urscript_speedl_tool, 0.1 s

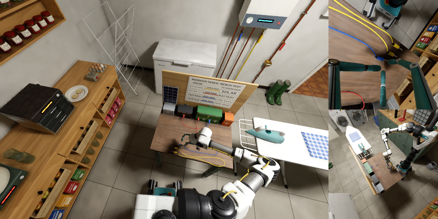R 159 1134 410, -43 90 10, -87 -44 20, 26, tips 0 -13 167, 20 11 200, -20 11 199. Base. Camera 2000, 0 83 56, 100 1 0

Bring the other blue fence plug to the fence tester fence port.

speedl(in_tool([0.001, -0.046, 0.101, 0.00, 0.06, -0.10]), a=5)
rq_move(217)
set_thumb([0.000, 0.000, 0.000])
set_index([0.000, 0.000, 0.000])
set_middle([0.000, 0.000, 0.000])
set_base([0.000, 0.000, 0.00])
